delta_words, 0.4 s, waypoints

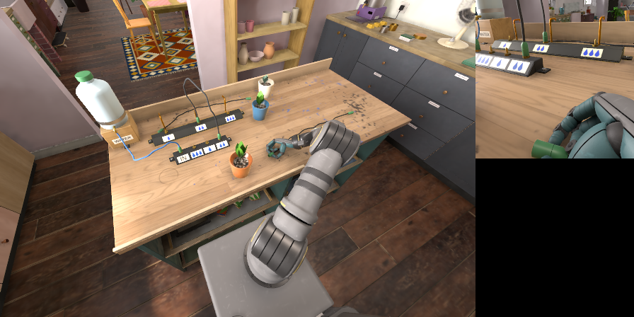R 141 630 509, -59 67 -45, -60 0 80, 4, tips 15 24 91, 16 46 91, 5 36 60. Base. Head -25 52. Camera 632, 0 79 61, 100 0 0

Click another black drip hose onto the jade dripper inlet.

R up 4 tipaway 0 close 4t503523486i505480485m500500496 B500500500
